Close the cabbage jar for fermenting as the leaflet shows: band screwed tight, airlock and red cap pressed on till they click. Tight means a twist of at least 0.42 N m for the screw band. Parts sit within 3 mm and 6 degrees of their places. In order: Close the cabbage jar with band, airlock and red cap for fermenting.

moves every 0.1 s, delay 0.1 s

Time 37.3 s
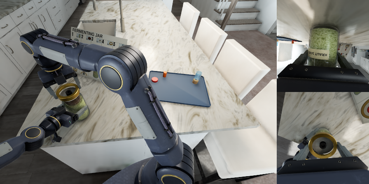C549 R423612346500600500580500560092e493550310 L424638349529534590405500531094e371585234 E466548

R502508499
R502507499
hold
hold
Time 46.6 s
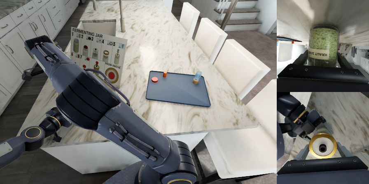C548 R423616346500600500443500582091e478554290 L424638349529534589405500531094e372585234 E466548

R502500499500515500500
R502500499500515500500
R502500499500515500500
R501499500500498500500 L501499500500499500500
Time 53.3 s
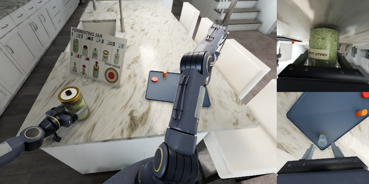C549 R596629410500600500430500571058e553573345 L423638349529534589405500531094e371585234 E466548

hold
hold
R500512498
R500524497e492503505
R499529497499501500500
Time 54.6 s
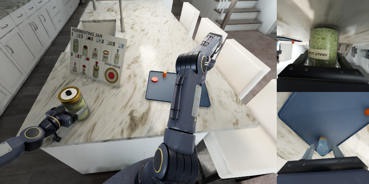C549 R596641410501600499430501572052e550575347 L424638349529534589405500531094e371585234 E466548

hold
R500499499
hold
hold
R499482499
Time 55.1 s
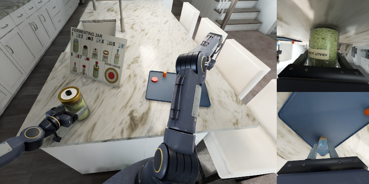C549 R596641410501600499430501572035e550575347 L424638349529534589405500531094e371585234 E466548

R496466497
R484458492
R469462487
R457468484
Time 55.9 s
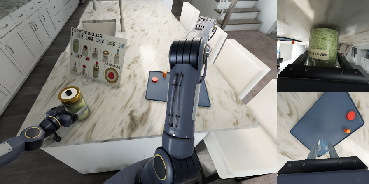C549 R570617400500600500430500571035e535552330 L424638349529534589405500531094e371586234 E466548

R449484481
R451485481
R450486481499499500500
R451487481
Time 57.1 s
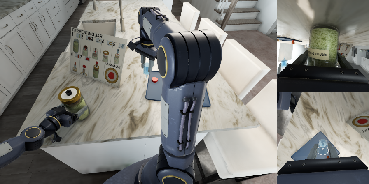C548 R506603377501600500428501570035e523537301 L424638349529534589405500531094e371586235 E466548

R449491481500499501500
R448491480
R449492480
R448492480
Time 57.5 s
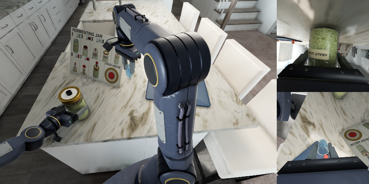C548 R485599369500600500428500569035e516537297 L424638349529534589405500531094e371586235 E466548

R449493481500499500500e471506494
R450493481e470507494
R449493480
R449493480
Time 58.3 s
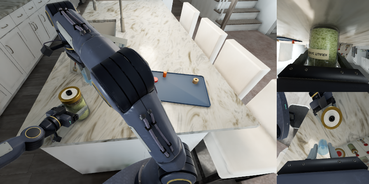C548 R441595353500600500427500568035e492545294 L424638349529534589405500531094e371586235 E466548

R452497482
R460500484
R472502489
R485503494
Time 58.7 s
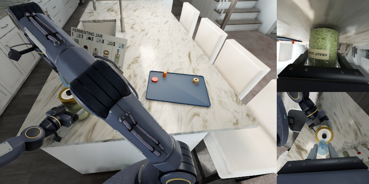C548 R424595347501600500427500568035e482552295 L424638349529534589405500531094e372586235 E466548

R496503498
R501501499500499500500
hold
hold
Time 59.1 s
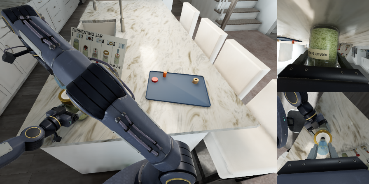C548 R423595346501600500426500567035e481553296 L424638349529534589405500531094e371586235 E466548

hold
hold
hold
R503500500
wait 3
R502502500
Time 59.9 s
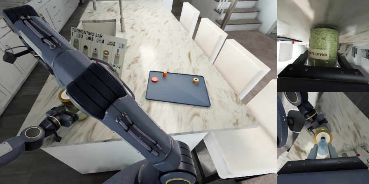C548 R423596346501600500426500567035e481553296 L424638349529534589405500531094e371586235 E466548

R503504501
R503507500
R502509500
R501511499
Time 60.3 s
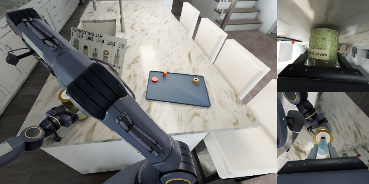C548 R423598347500600500426500567035e482552295 L424638349529534589405500531094e372586235 E466548

R502512500
R502511500
R502509500e496502497
R503508500e496502497
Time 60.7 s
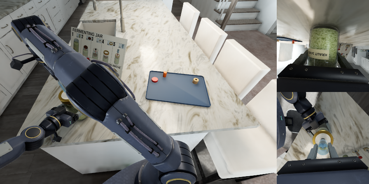C548 R423602347500600500426500567035e481552294 L424638349529534589405500531094e371586235 E466548

R503510500
R502511500
hold
R503506500
R503502500
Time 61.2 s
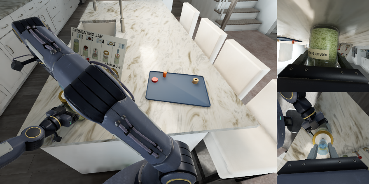C548 R423603347500600500426500567035e481552294 L424638349529534589405500531094e371586235 E466548

R503499500
R503497500
R503496500
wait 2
R503497500500501500514
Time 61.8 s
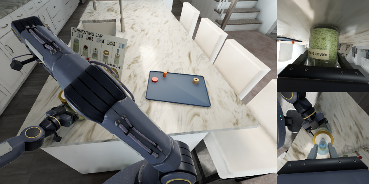C549 R423603346500600500426500567035e481552293 L424638349529534589405500531094e372585234 E466548

R503499500
hold
hold
hold
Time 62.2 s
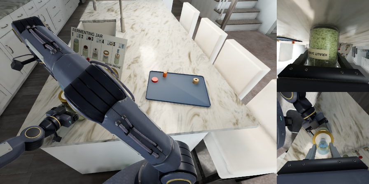C548 R424603347500600500426500568049e481552293 L424638349529534589405500531094e371586234 E466548

hold
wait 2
R503483500500499500500
R507468503500498500495
R522470513500497500500
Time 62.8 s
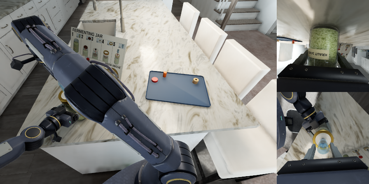C548 R424598347500600500426500567049e482552295 L424638349529534589405500531094e372586235 E466548

R538483522500495500500
R548494528501494500500
R549500529501494499500
R548504528501494499500e520491506
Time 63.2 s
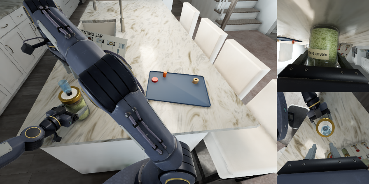C549 R439592356500600501421500562044e491546298 L424638349529534589405500531094e371586234 E466548

R548507529501494499500
R549509529501494499500
R549510529501494499500
R548510528501493500500
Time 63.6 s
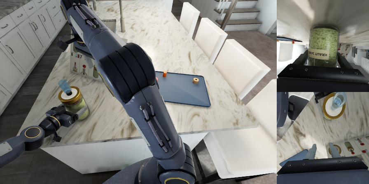C549 R458595369501600502416500555044e500543302 L424638349529534589405500531094e371586234 E466548

R547511528501493500500
R546512528501494499500
R547513528501494499500
R546514527502494500500
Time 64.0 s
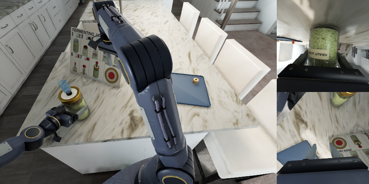C549 R478601381502600503411500546044e508543308 L424638349529534589405500531094e371585234 E466548

R546515527502494500500e510503515
R546515527501494499500
R545516527501494499500
R546517527501494500500
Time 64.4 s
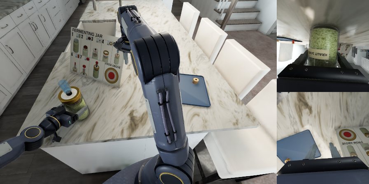C549 R497607393502600504408500538044e513544315 L424638349529534589405500531094e371586234 E466548

R546517527501494500500
R544518527501494499500
R545519527501494499500
R544520526502494500500
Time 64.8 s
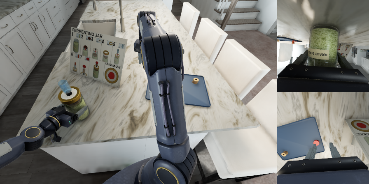C549 R515615405502600505405500530044e518550325 L424638349529534589405500531094e371585234 E466548

R544522526502494500500
R543524525501494500500
R542525525501494499500
R540529524502494499500
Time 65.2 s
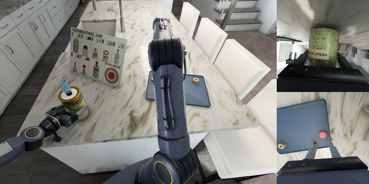C549 R534625416501600506402500521044e524558336 L424638349529534589405500531094e371585234 E466548

R534531521502494500500
R525530514501494500500
R515525508501494499500
R506516503e499509506
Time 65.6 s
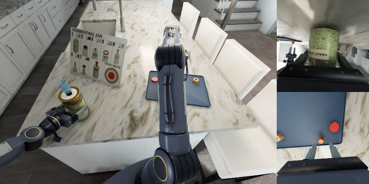C549 R546638424501600508401500512044e529567344 L424638349529534589405500531094e371586234 E466548

R502506500501499500500e497504503
R500501499
hold
hold
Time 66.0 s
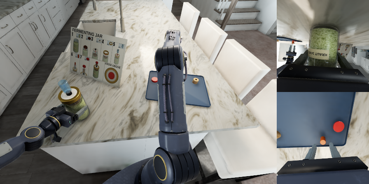C549 R547641425501600508401500510044e529568345 L424638349529534589405500531094e371585234 E466548

hold
hold
R499499498
hold
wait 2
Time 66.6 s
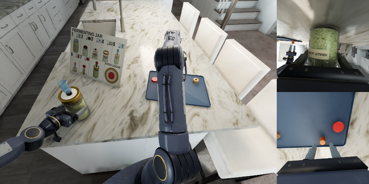C549 R547641425501600509401500510044e528567345 L424638349529534589405500531094e371586234 E466548

R500507498
R500514498
R500516498
R501513498
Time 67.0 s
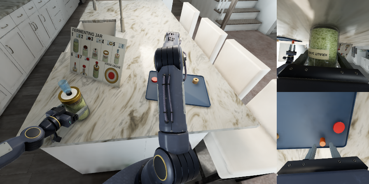C549 R547645425501600509401500510044e528568345 L424638349529534589405500531094e371586234 E466548

R500507498
R500502499
hold
R500499499500500500470
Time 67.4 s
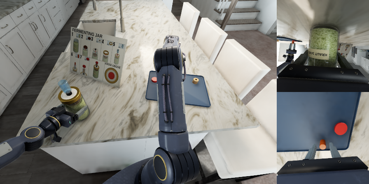C549 R547648424501600509401500510044e528569346 L424638349529534589405500531094e371586234 E466548

hold
hold
hold
hold
hold
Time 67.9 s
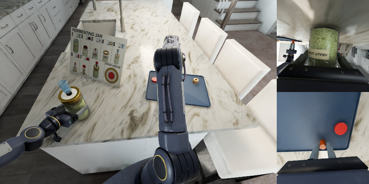C549 R547648424501600508401501510022e528569346 L424638349529534589405500531094e371586234 E466548

hold
hold
R497483497500496500490
R492467494500493500500
R483457488500491500500
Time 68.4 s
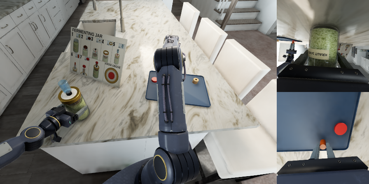C549 R546643424501600509400500506021e528566343 L424638349529534589405500531094e371586234 E466548

R475459483500491500500
R468461479500490500500
R463464476500490500500
R461469474500490500500
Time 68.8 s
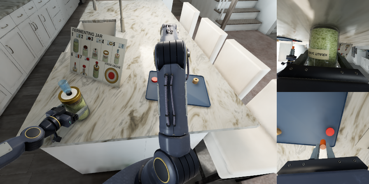C549 R535627417500600509400500493021e525555333 L424638349529534589405500531094e371586234 E466548

R460471473500489500500
R460474474499490500500e491484476
R458475473499490500500e491486477
R457477472499490500500e493487478
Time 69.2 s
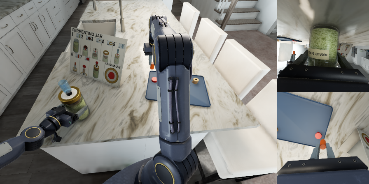C549 R518615406499600509402501478021e522547322 L424638349529534589405500531094e371586234 E466548

R457478472500490500500e495488479
R456479471500489501500e495490480
R457480472500490501500e495492483
R457481472499490500500
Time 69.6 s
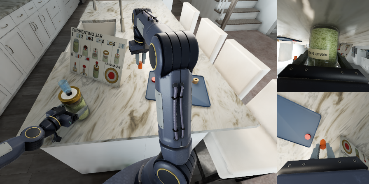C548 R499606395497600509407501464021e521542313 L424638349529534589405500531094e371586234 E466548

R456482471499490500500
R456483471500490500500
R457483472500490500500
R455483471500489500500
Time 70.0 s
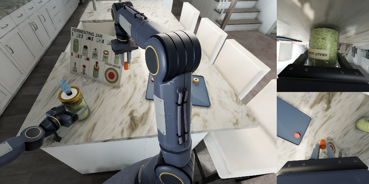C549 R481599383496600508413501450021e518540307 L424638349529534589405500531094e371586234 E466548

R456485471500490500500
R456486470500490501500
R455486471500490501500
R455486471499490500500
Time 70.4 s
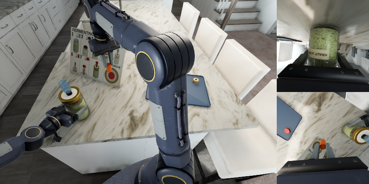C548 R462593371495600508422501438021e512540304 L424638349529534589405500531094e371586234 E466548

R456487471499490500500
R455488470500489500500e473507494
R455489470500489501500e471508494
R455490471500490501500
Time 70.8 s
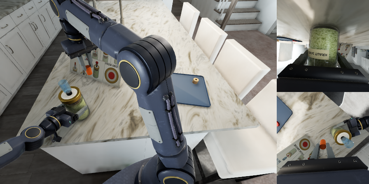C548 R443588359495600506432501427021e501543302 L424638349529534589405500531094e371586235 E466548

R456491471500490500500
R465496476500490500500
R474499482500490500500
R488501491500494501500
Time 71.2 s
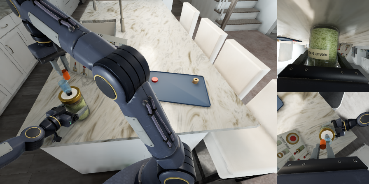C548 R426585348494600505443501418021e491547301 L424638349529534589405500531094e372586235 E466548

R496502496
hold
hold
hold
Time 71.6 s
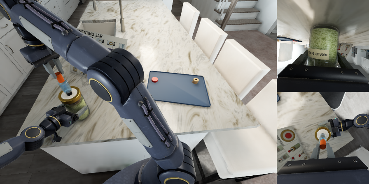C548 R424586346493600505446500416021e491547301 L424638349529534589405500531094e371586235 E466548

hold
R502500500
R503500500
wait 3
R501505500
R501511500
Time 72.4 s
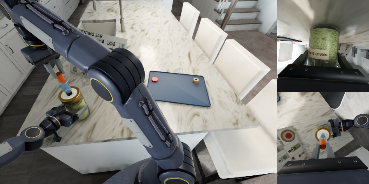C548 R424586346493600505446500416021e491547301 L424638349529534589405500531094e371586235 E466548

R501514499
R501514499
R502514499
R502512499
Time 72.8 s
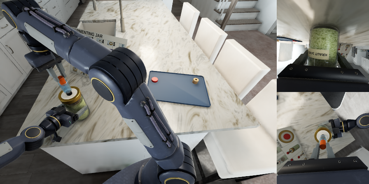C548 R424592347493600505446500416021e493546300 L424638349529534589405500531094e371586235 E466548

R501507499
hold
hold
hold
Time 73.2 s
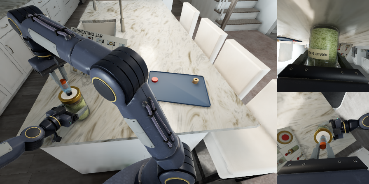C548 R424595346493600505446500416021e493546300 L424638349529534589405500531094e371586235 E466548

R501499500500500500510
R501499500500500500508
hold
hold
hold
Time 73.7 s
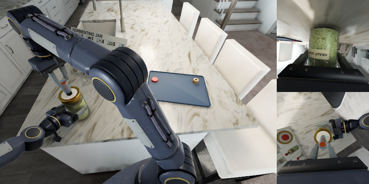C548 R424595347493600505446500416029e493546300 L424638349529534589405500531094e371585235 E466548

hold
hold
hold
R512490506500499500535
R523483513500498499500
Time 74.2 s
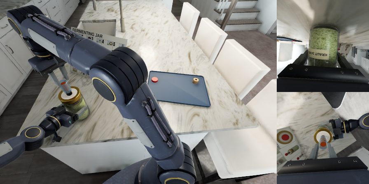C548 R425594347493600505447501415029e494546300 L424638349529534589405500531094e372585235 E466548

R537487522500498499500
R544498526499497499500
R548506529 L501499499
R548509529500498499500
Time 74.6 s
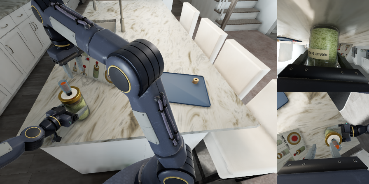C549 R442592358494600504450500414059e504542304 L424638349529534589405500531094e371586234 E466548

R547512528500497499500
R547514528500497499500e519497507
R546515528500498499500
R547516528500498499500
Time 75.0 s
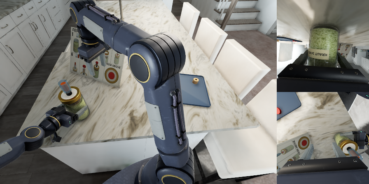C549 R461598371495600503453501412064e513541307 L424638349529534589405500531094e371585234 E466548

R545517527500497499500
R547518528500497499500
R546519527500498499500
R545520526500498499500
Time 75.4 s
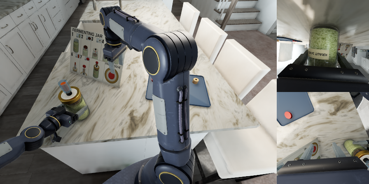C549 R479605382496600503456501410064e519542312 L424638349529534589405500531094e371585234 E466548

R545522527500497499500
R545523527500497499500
R543523526500498499500
R543524526500498499500
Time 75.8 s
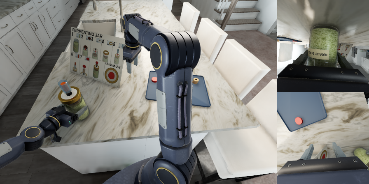C549 R498615394497600502460501408064e523545319 L424638349529534589405500531094e371585234 E466548

R542526526500498499500e501514522
R541527524500498499500
R540530524500497499500
R539531523500497499500
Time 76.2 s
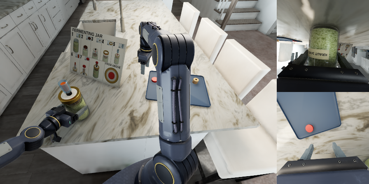C549 R515627405498600501463500407064e525551328 L424638349529534589405500531094e371585234 E466548

R536535522500498499500
R532537519500498499500
R522535512500497499500
R512528506
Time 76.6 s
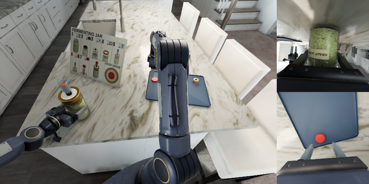C549 R528643413500600500467500406064e527560338 L424638349529534589405500531094e371585234 E466548

R505516502
R502507500
hold
R500500498500499500500
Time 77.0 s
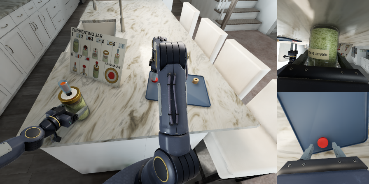C549 R529647414500600500467500405064e527562340 L424638349529534589405500531094e371585234 E466548

hold
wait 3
R500498499
R499498499
hold
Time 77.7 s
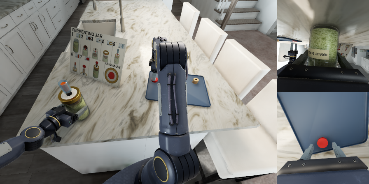C549 R529647414500600500468500405064e527562340 L424638349529534589405500531094e371585234 E466548

hold
hold
R500508499
R500516500
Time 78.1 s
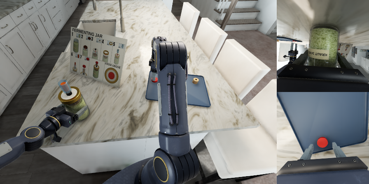C549 R529648414500600500468500405064e527562340 L424638349529534589405500531094e371585234 E466548

R500519500
R501515500
R501508499
hold
